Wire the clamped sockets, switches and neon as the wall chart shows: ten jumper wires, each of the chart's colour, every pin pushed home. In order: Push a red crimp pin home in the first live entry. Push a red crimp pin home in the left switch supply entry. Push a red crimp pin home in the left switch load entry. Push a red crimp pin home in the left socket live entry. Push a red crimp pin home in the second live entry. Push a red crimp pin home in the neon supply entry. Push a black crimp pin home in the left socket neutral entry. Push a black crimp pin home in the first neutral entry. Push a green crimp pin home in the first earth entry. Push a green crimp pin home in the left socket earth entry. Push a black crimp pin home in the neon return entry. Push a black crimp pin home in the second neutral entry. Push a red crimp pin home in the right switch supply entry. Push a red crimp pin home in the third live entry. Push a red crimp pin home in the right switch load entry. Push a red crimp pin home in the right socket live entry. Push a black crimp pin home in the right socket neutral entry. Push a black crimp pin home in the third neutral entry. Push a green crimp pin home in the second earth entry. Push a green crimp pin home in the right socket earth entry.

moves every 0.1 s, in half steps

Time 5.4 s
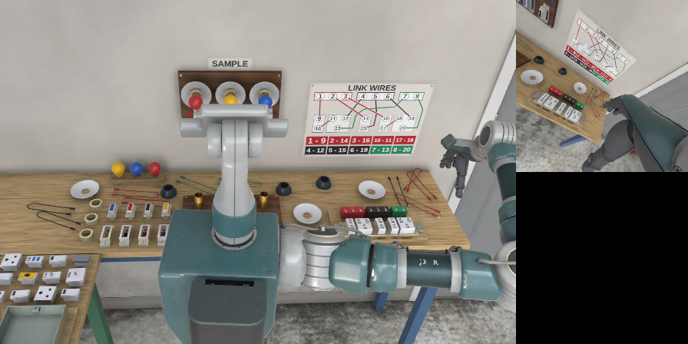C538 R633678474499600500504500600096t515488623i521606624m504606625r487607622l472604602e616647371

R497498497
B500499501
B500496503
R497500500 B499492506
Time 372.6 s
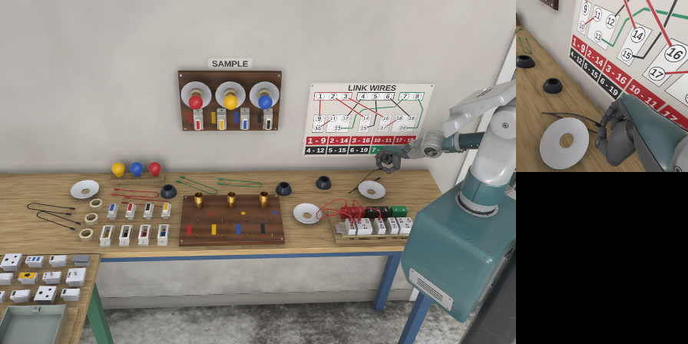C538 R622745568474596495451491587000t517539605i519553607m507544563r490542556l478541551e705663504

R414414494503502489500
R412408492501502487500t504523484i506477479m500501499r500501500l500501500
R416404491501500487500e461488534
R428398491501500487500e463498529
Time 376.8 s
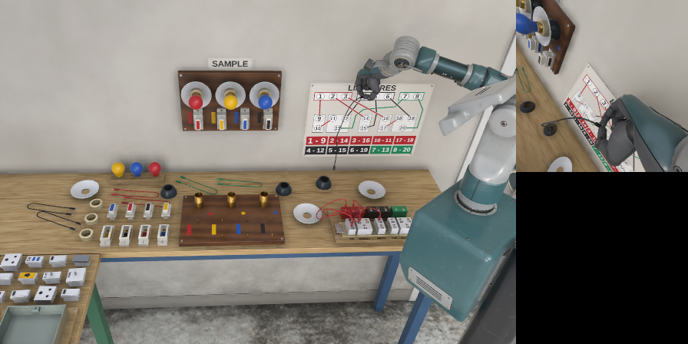C538 R595674566500600500459500591000t517539605i519553607m507545563r490543556l478542551e683642516

R572504492500552500500
R586508492500562500500
R595510492500568500500
R599516491499572501500
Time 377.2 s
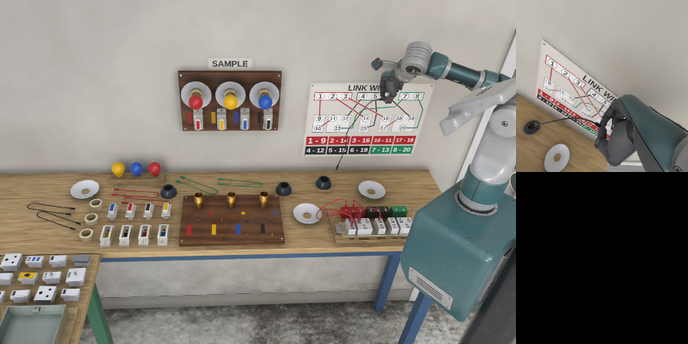C538 R613675565499600501501499600000t517539605i519553607m507545563r490543556l478542551e690645513

R602520491499572501500
R605526491499572501500
R607534491501572501500
R609550489503570503500
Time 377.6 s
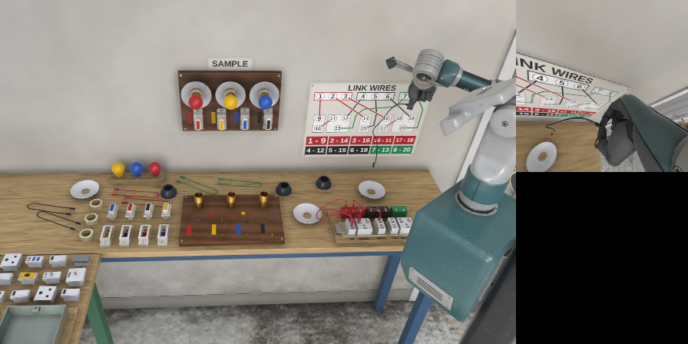C538 R635681564497600502551500586000t517539605i519553607m507545563r490543556l478542551e698651509

R607562488504564504500
R602576479506552506500
R590588468506540506500
R573596454506520503500e556562432
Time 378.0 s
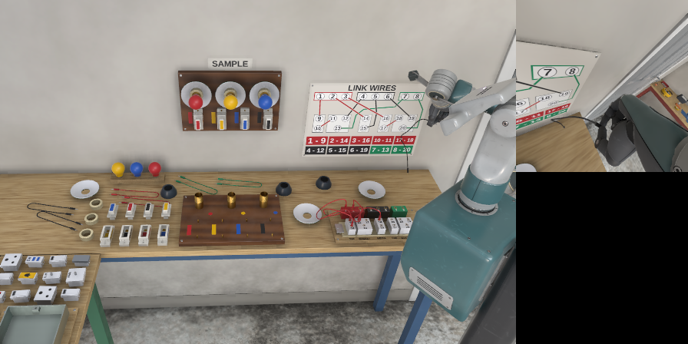C538 R656697561494600507580500560000t517539605i519553607m507545563r490543556l478542551e709662499

R556600443506500503500e556568420
R539604432504482501500
R526604425503470500500
R521604422503460500500
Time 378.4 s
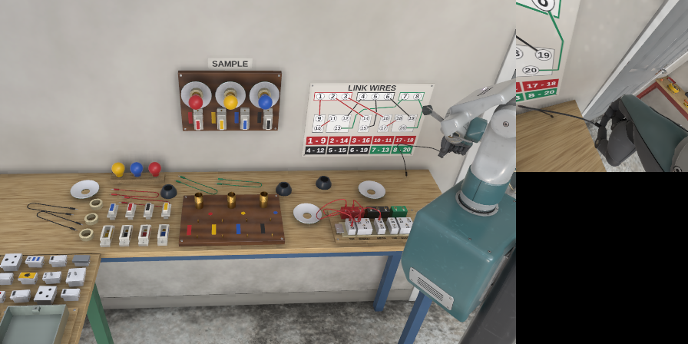C538 R666719548493599510574499567000t517539605i519553607m507545563r490543556l478542551e721675481

R518602422504456501500
R516602424506452503500
R514602426506450503500e526502374
R512596436504454501500e513500398
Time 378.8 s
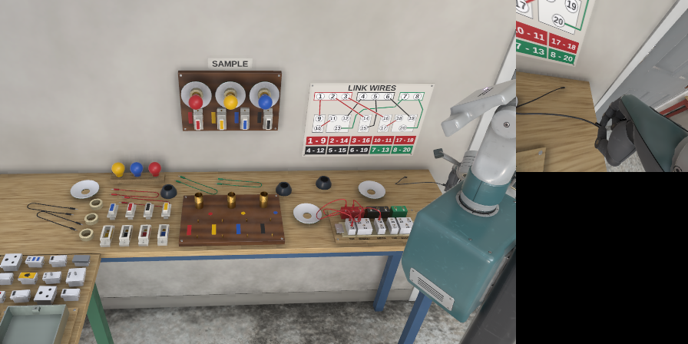C538 R670741532488599510547497588000t517539605i519553607m507545563r490543556l478542551e728678455

R510590450503462503500e504516417
R510584465501472501500e485572404
R507574476501482501500e462616396
R500560483501490501500e453612411
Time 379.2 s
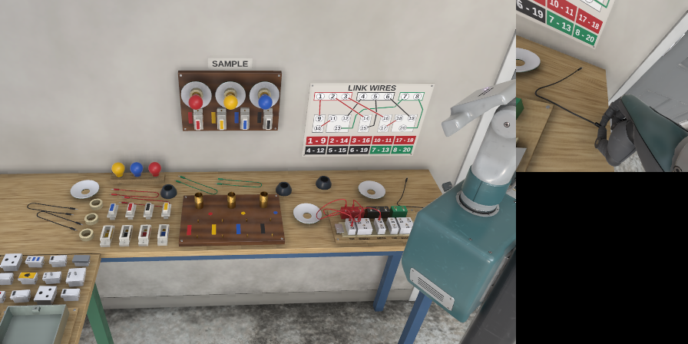C538 R672758524485599508527496596000t517539605i519553607m507545563r490543556l478542551e725691435

R499542490e461574448
R497524497500498500500e477538475
Re491514492
hold
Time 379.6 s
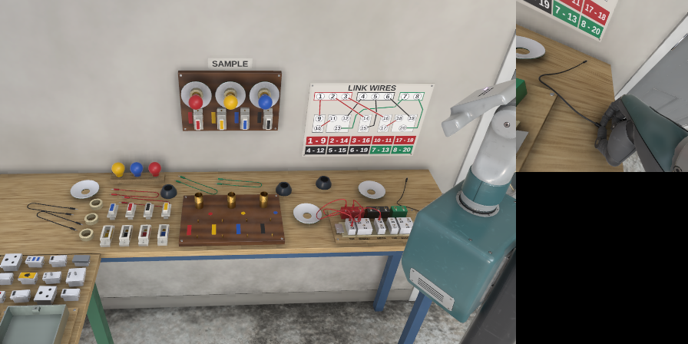C538 R672765523484598508525496597000t517539605i519553607m507545563r490543556l478542551e720702427

hold
hold
hold
Rt505522486i507477477
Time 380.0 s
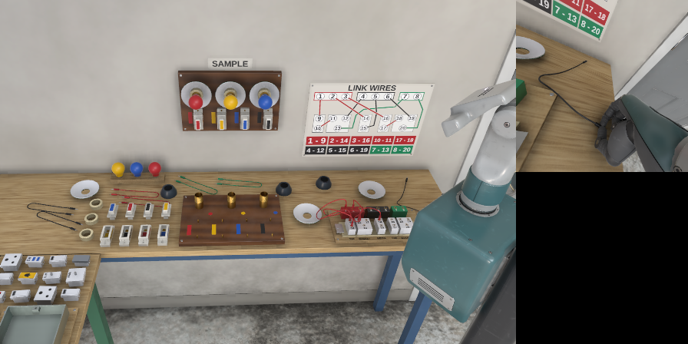C538 R672764523484598508525496597000t517539605i519553607m507545563r490543556l478542551e720702427

hold
R499500501
hold
hold
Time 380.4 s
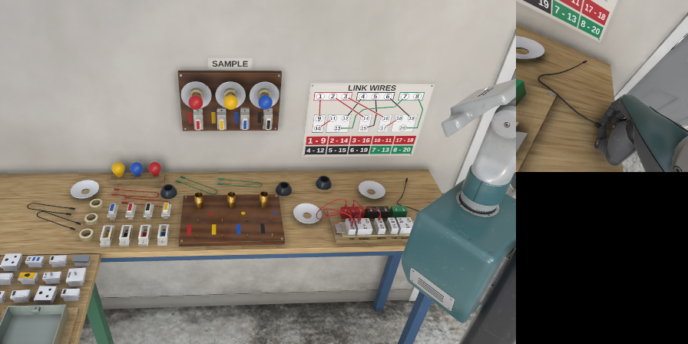C538 R672764523484598508525496597000t518539605i519553607m507545562r490543556l478542551e720702427

R497500500
hold
Rt504519489i506479481
Rt501508496i502490493
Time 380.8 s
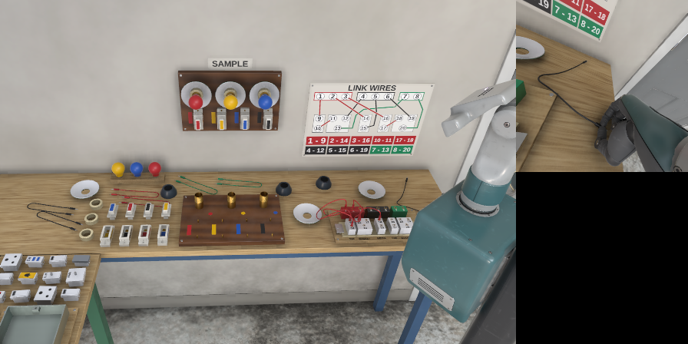C538 R672765523484598508525496597000t518539605i519553607m507545562r490543556l478542551e720702427

Rt500499500i500500501
Rt500499500i500501500
Rt500499500i499502500
Rt500498499i499502499
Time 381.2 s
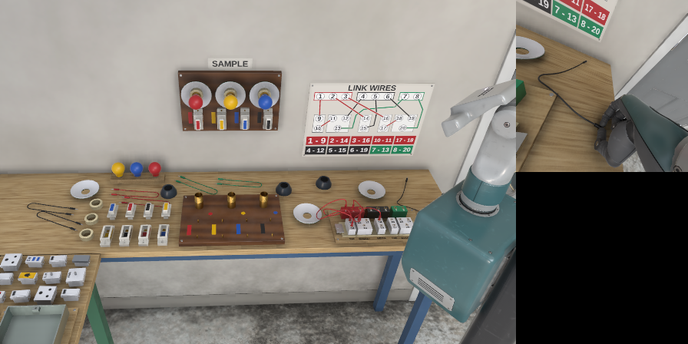C538 R672765523484598508525496597000t517537606i519554608m507545562r490543556l478542551e720702427

Rt500496499i499505499m500500501
Rt500495501i499506500m500499505r500498504l500500503
Rt500497501m500499506r500499504l501498505
Rt500500501m500500506r500498507l501497506
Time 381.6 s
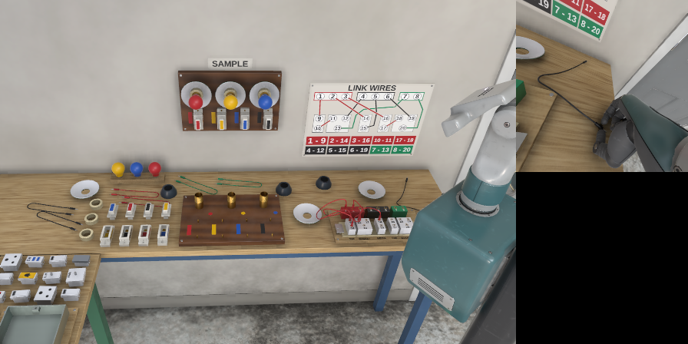C538 R672765523484598508525496597005t517532606i518560608m507544567r490541559l478542554e720702427

R497498500m500500506
R499480501500506500500m499499505r500499505l500500502e509488508
R500456503500512497500r500500502l500500502e519472524
R504440516497516492500t500499500r500500502e530454555
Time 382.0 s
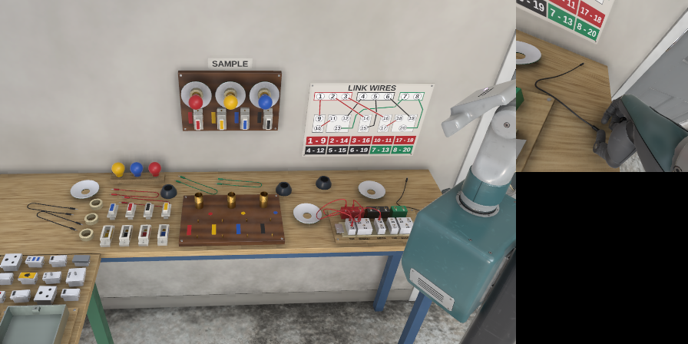C538 R672760523485599508529496596004t517533606i518561608m506543573r490540565l478540558e721699429

R510436530491520486500m500500501e535440590
R507450527490534487500e526440610
R499470516491550489500e512450622
R493484504493560490500e498454633
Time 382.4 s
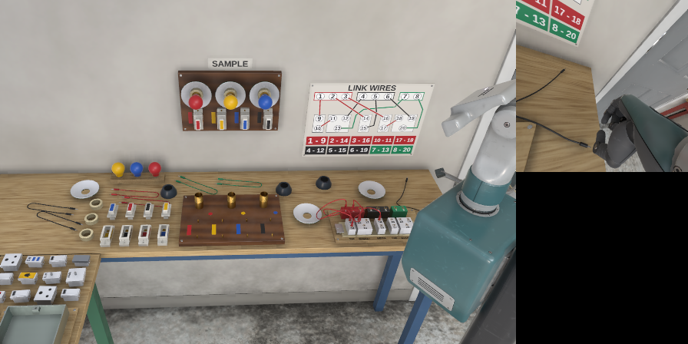C538 R675751528494600506547498588005t517533606i518561608m506543574r490540566l478539559e727688450

R492490500493562493500e487448636
R491494497493562493500e477444632
R493494496493562493500e464436628
R493496496491562494500e456436616
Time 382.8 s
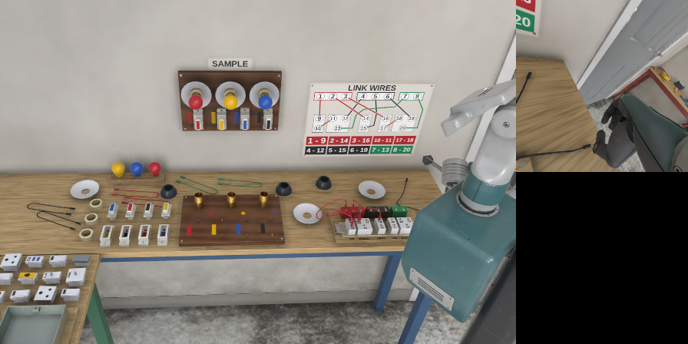C538 R673748528502600502583497555005t517533606i518561608m506543574r490540566l478539559e722676478

R493498496490564496500e453446599
R491498494490564496500e454460581
R491498494491562497500e459474564
R491498494491562497500
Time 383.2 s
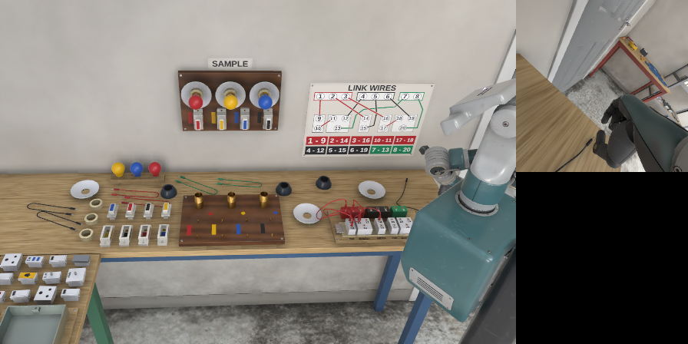C538 R671748527504600495599496513005t517533606i518561608m506543574r490540566l478539559e712667495

R491500494490562499500
R491498494492562500500
R490498493492562500500
R490498493490562501500
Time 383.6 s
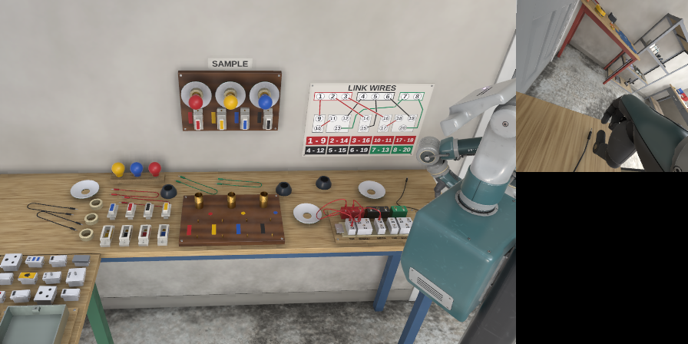C538 R669748526501599488595495468005t517533606i518561608m506543574r490540566l478539559e707665502

R491500494492560503500
R493500493492560503500
R493500493492562503500
R491500494493562504500
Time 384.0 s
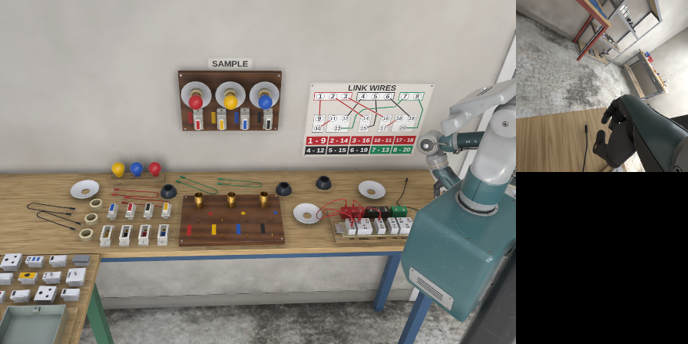C538 R667748525493598483571493430005t517533606i518561608m506543574r490540566l478539559e706665503

R491500494493560507500
R491498494493560507500
R494498494493562507500
R493502496494562509500
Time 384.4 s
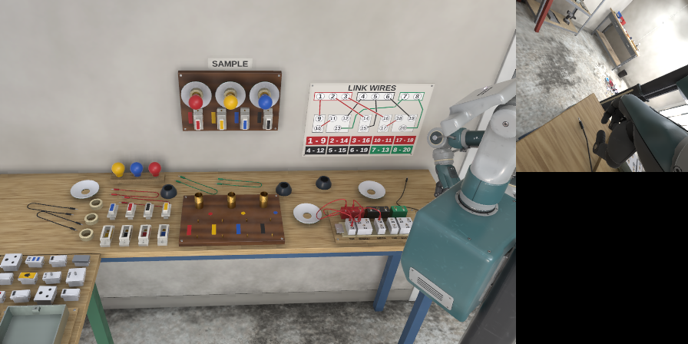C538 R665748524483597484539492408005t517533606i518561608m506543574r490540566l478539559e708665500

R494504497496560510500
R494508497497554509500
R496512496499548507500
R499518496500536506500
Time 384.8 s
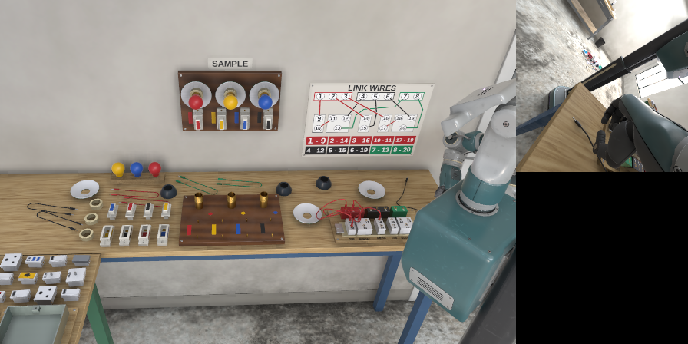C538 R664749525472595491499490401005t517533606i518561608m506543574r490540566l478539559e713666494

R499522499500524506500
R499518499500512503500
hold
hold
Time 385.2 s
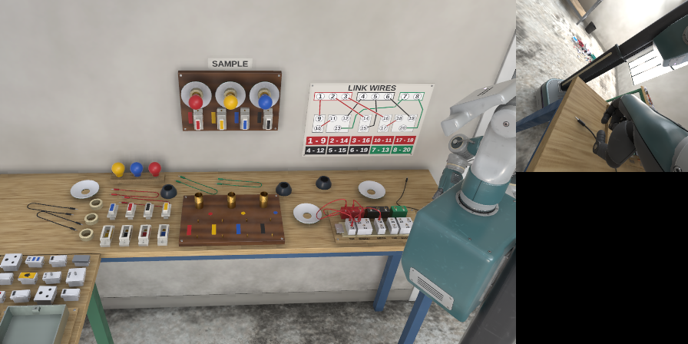C538 R663753525468595495484489402005t517533606i518561608m506543574r490540566l478539559e714666493

hold
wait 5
R500498494
hold
hold
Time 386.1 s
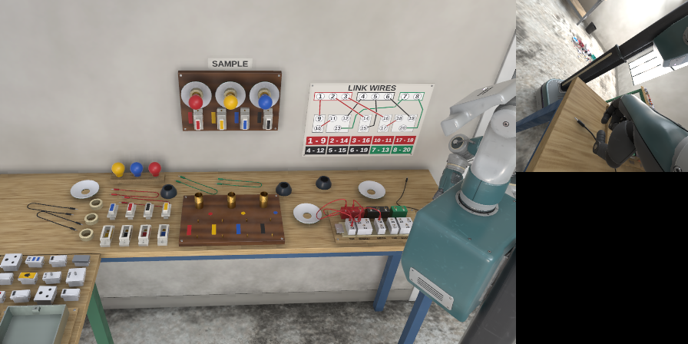C538 R663753524468595495484489402005t517533606i518561608m506543574r490540566l478539559e714666493

hold
R501508496498500487500t501498501i500502500
R506518494496498473500
R510530493493498459500t500499500
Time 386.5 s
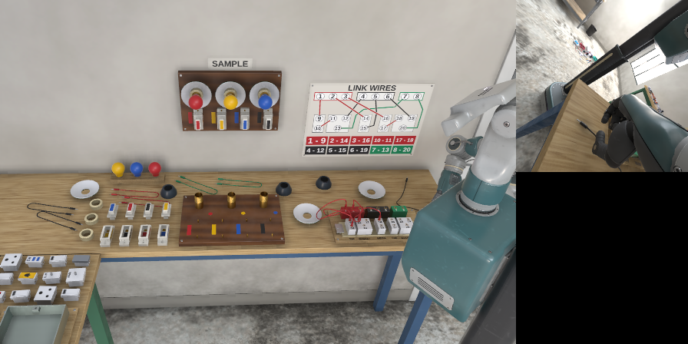C538 R664755524477597494484489402007t518531607i518563608m506543574r490540566l478539559e712666495

R514538494493498453500
R510536496494498460500
R507530496496498473500
R504522496497500486500
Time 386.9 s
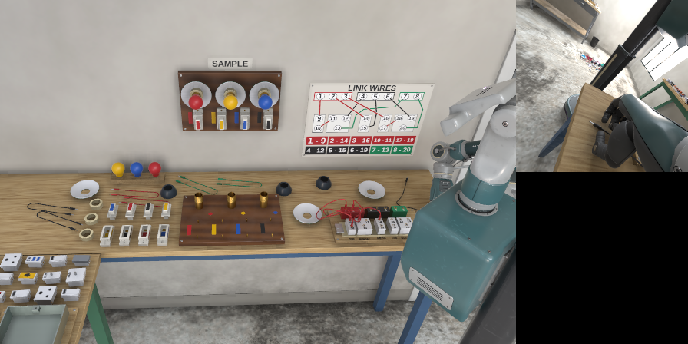C538 R668763523504599489482489402007t517531606i518563608m506543574r490540566l478539559e704666504

R501516496
R500506497501500499500
hold
Rt500499502
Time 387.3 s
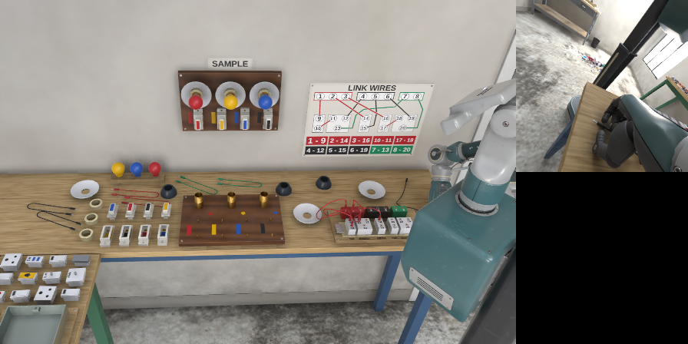C538 R668765523507599489482490402006t517532605i518563608m506543574r490540566l478539559e703667505

hold
Rt500501502i500497500
R499500496t500504501i500495500
R499498496i500495500
R500498494i501495500
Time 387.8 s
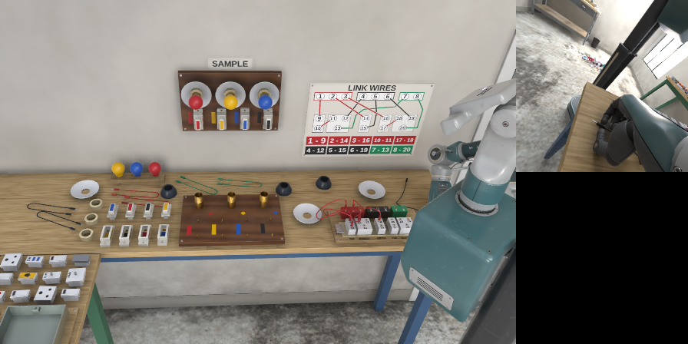C538 R668764523507599489482490402001t518535606i518559608m506543574r490540566l478539559e703667505

Rt500502501i501495500
R500498497i501495500
Rt500502500i500495499
Rt501502498i501495497r500500499
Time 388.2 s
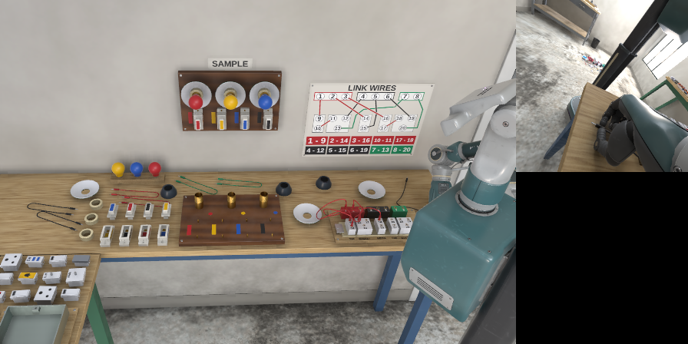C538 R668764523507599488482490402000t517537607i519554609m506543574r490540566l478539559e703667505

Rt502513491i503486490m500500498r500500497l501500498
Rt503522483i505479482m500500497
Rt504526481i506477480m500500497r500500497l501500497
R500494497m500500497r500500497
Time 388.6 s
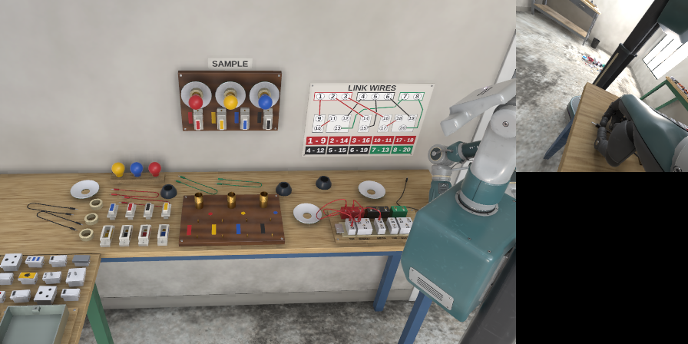C538 R668764523507599488482490402000t518538605i519552607m506543571r490540563l479539557e703667505

R500488497i506477481m500500497r500500497l501500498
R499480496i506476480m500500497r500500497l500500498
R499474496t504526480m500500497r500500497l500500498
R500470497
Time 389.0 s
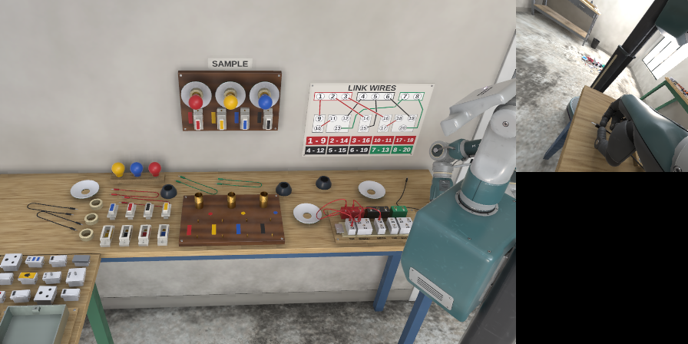C538 R668760523507599488482490402000t518539606i519552608m506544567r490540559l479539554e705666503

R500474497i506475479m500500497r500501498l500501498
R500484497
R500494497
Rt504526479i506475478m500501498r500501498l500501499
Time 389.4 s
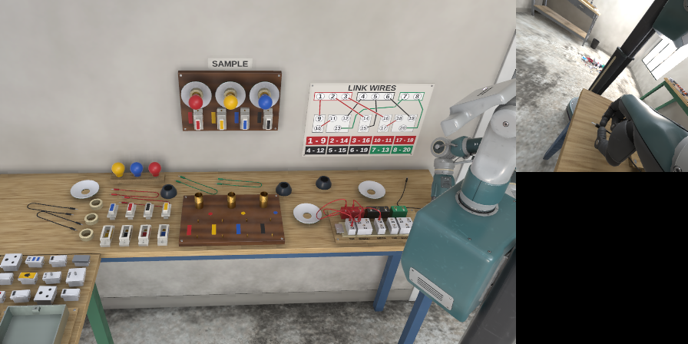C538 R668757523507599488482490402000t518539606i519552608m506544564r490541558l478541552e707666502

hold
hold
Rm500501499r499502499l500501499
hold
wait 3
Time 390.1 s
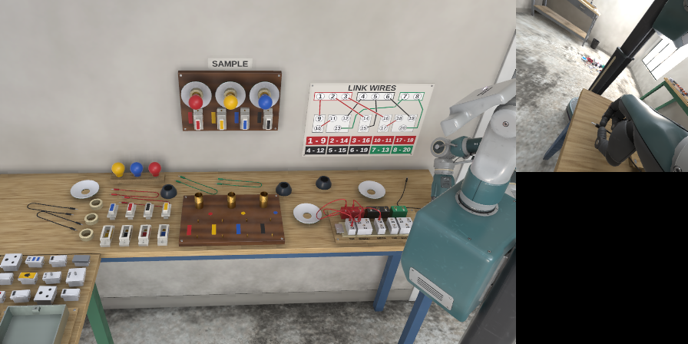C538 R668757523507599488482490402000t517539606i519552608m506545562r489543556l478542551e707666502

hold
hold
hold
hold
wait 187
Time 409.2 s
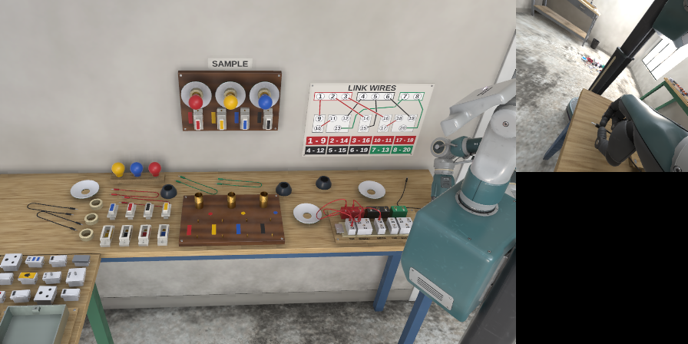C538 R668757523507599488482490402000t517539606i519552608m506545562r489543556l478542551e707666502

hold
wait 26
R496476499500498500500
R493450499500494500500
R489424500501492499500
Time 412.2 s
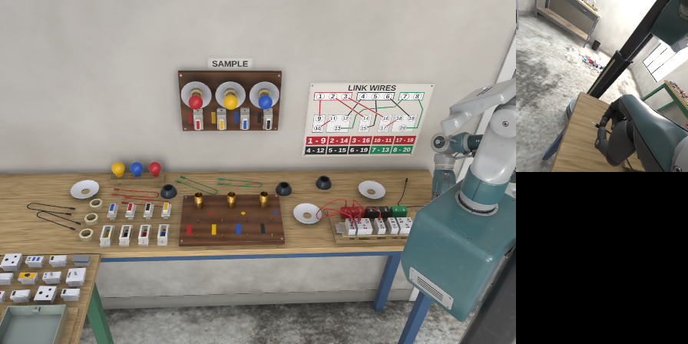C538 R667751523507599489484490402000t517539606i519552608m506545562r489543556l478542551e708666500

R484408502503492497500
R476394504503490497500
R470386507501488499500
R462382510500488497500
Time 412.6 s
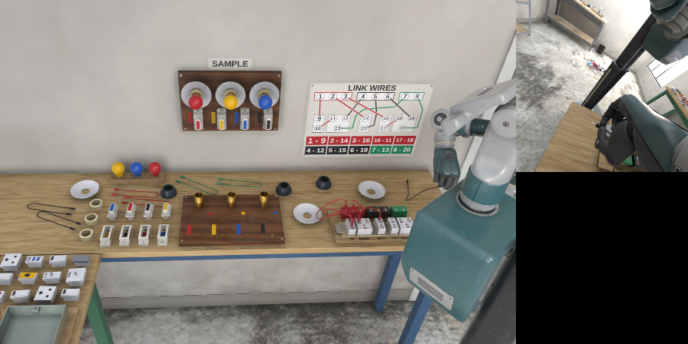C538 R662728525509599491492492401000t517539606i519552608m506545562r489543556l478542551e711665498

R459390510501488496500
R469424509
R483462503500496500500
R490482499500496500500
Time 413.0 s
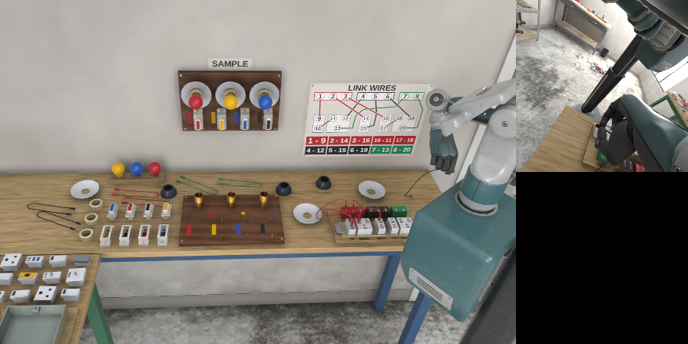C538 R657714527511599493497493400000t517539606i519552608m506545562r489543556l478542551e708663501

R489486497
R487486499500498500500e492492509
R489484500e493492507
R492484500500498500500
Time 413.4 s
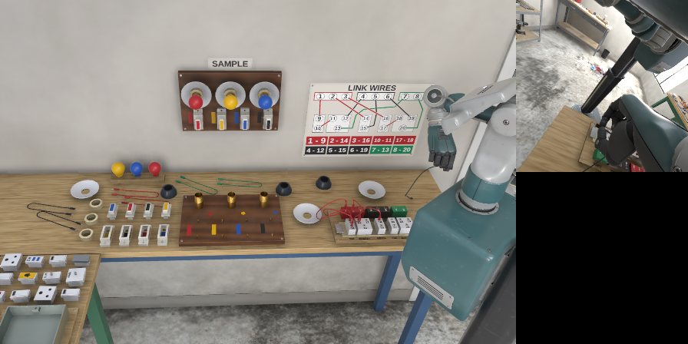C538 R655711528511599493498493400000t517539606i519552608m506545562r489543556l478542551e706662503

R492484500
R492484500500498500500
R492484500
R492482500
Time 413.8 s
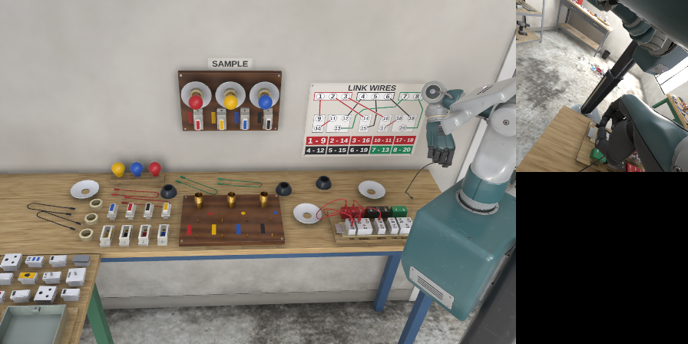C538 R653708528511599493500493400000t517539606i519552608m506545562r489543556l478542551e705660504

R492484500501498499500
R492484500
R484476502500496500500
R462446510501494499500e466436520
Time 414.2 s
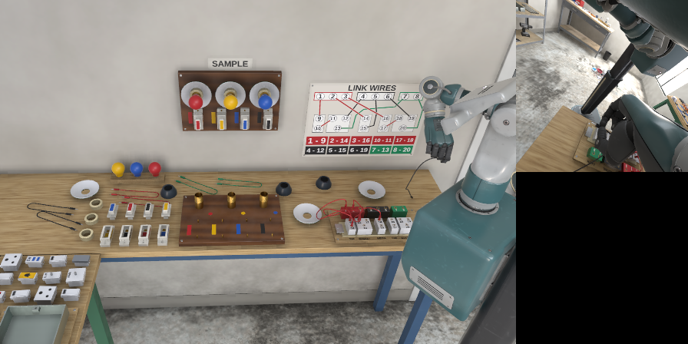C538 R650704529512599493502493400000t517539606i519552608m506545562r489543556l478542551e703656505

R436420519504490499500e438402532
R420410527504488499500
R411422530503486497500
R403446536504484499500
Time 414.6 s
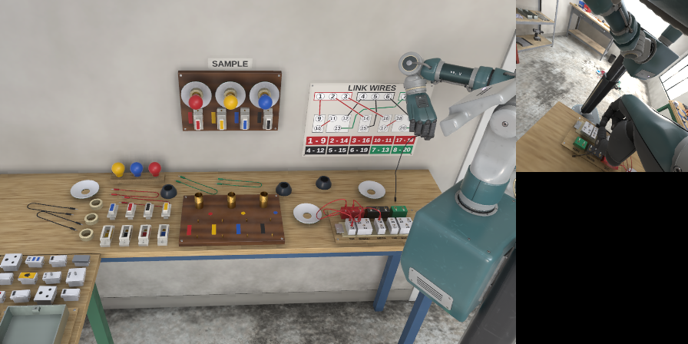C538 R633687536514599497511496401000t517539606i519552608m506545562r489543556l478542551e687637513

R397472539504484499500
R396508540504486499500
R398540540503486500500e381496532
R407566535503486503500e391514528
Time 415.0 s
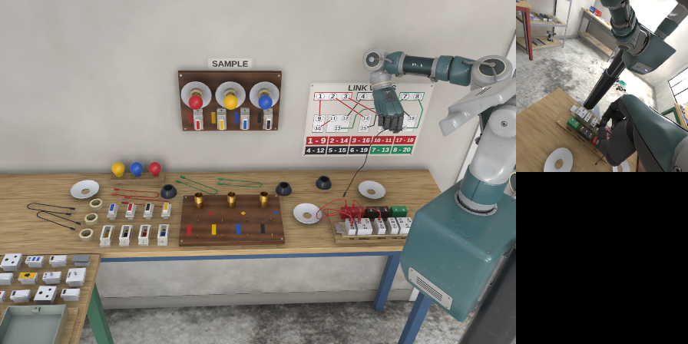C538 R614689544515599500520497402000t517539606i519552608m506545562r489543556l478542551e661631520

R417578525504488507500
R426588503502490518500
R440590478496490533500
R470584442489494548500
